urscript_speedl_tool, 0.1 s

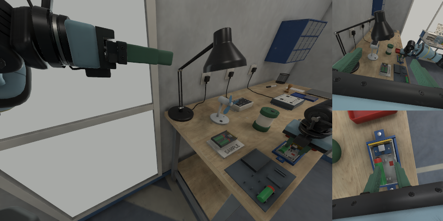R 528 378 295, 28 95 16, 47 1 -88, 31. L -31 28 249, 86 17 48, 49 -2 -87, 110. Base. Camera 423, 0 55 84, 100 0 0

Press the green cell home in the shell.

speedl(in_tool([-0.013, 0.002, 0.035, 0.00, 0.00, 0.00]), a=5) # right
rq_move(182) # right
speedl(in_tool([0.000, 0.000, 0.000, 0.00, 0.00, 0.00]), a=5) # left
rq_move(0) # left
set_base([0.000, 0.000, 0.00])
